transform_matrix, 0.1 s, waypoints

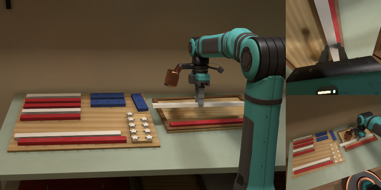R 594 195 105, -23 -9 -97, -90 -35 25, 27. Camera -910 201 823, 89 14 -43, 17 -98 5
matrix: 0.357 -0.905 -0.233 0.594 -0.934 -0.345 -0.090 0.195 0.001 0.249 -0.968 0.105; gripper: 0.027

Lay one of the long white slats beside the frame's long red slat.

matrix: 0.360 -0.902 -0.238 0.611 -0.933 -0.347 -0.098 0.143 0.006 0.258 -0.966 0.085; gripper: 0.020
